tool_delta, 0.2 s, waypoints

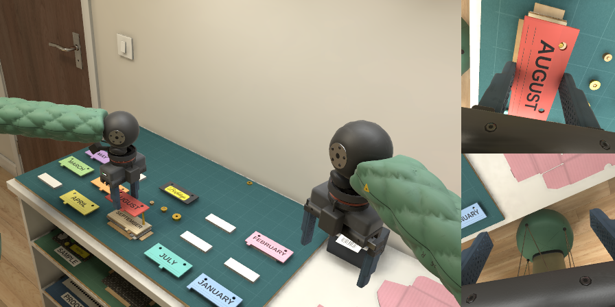R 207 515 543, 0 100 0, 64 0 -77, 110. L -231 708 925, 0 100 0, 62 0 78, 49. Camera 1606, 3 51 86, 100 -6 0

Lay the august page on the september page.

R500500500500500500500 L497501508500500501495
